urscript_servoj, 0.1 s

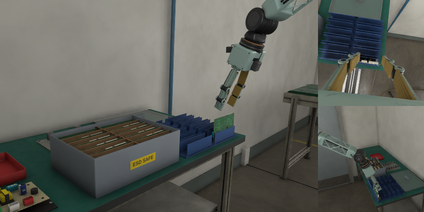R joints 15 50 74 8 38 -21, 1056 -244 902, 34 0 -94, 1 -100 0, 87. Torso joints 24. Base. Camera 464 761 1160, 68 -70 -24, -71 -70 2
servoj([0.2619, 0.8653, 1.2854, 0.1470, 0.6576, -0.3720])
rq_move(130)
set_torso([0.024])
set_base([0.000, 0.000, 0.0000])

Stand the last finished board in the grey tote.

servoj([0.2609, 0.8712, 1.2919, 0.1442, 0.6456, -0.3706])
set_base([0.000, 0.000, -0.0001])
